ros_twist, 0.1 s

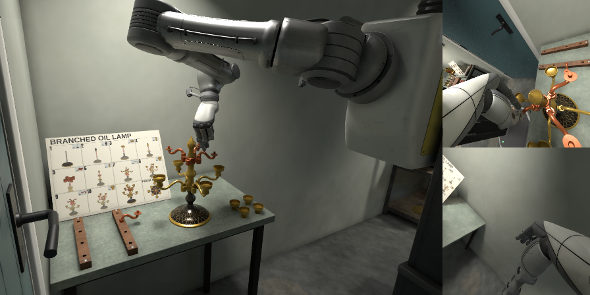R 585 -205 487, 0 -6 -100, 96 28 -2, 104, tips 9 -10 133, 25 112 135, 7 113 135, -11 113 131. L 506 319 283, 5 -21 -98, 76 -63 17, 0, tips 17 -39 134, 19 -61 136, 7 -48 68, -11 -46 60. Base. Camera -319 668 543, 86 -43 -28, -43 -90 5

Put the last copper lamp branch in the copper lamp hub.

right_twist: {linear: {x: -0.004, y: 0.001, z: 0.002}, angular: {x: 0.00, y: 0.00, z: 0.00}}
right_gripper: {position: 0.104}
right_thumb: {thumb_x: 0.000, thumb_y: 0.000, thumb_z: 0.000}
right_index: {index_x: 0.000, index_y: 0.000, index_z: 0.000}
right_middle: {middle_x: 0.000, middle_y: 0.000, middle_z: 0.000}
right_ring: {ring_x: 0.000, ring_y: 0.000, ring_z: 0.000}
left_twist: {linear: {x: -0.031, y: -0.115, z: 0.161}, angular: {x: 0.31, y: -0.15, z: 1.14}}
left_gripper: {position: 0.005}
left_thumb: {thumb_x: -0.005, thumb_y: 0.020, thumb_z: -0.001}
left_index: {index_x: -0.009, index_y: -0.027, index_z: 0.000}
left_middle: {middle_x: 0.000, middle_y: 0.005, middle_z: 0.041}
left_ring: {ring_x: 0.000, ring_y: 0.005, ring_z: 0.030}
cmd_vel: {linear: {x: 0.000, y: 0.000}, angular: {z: 0.00}}
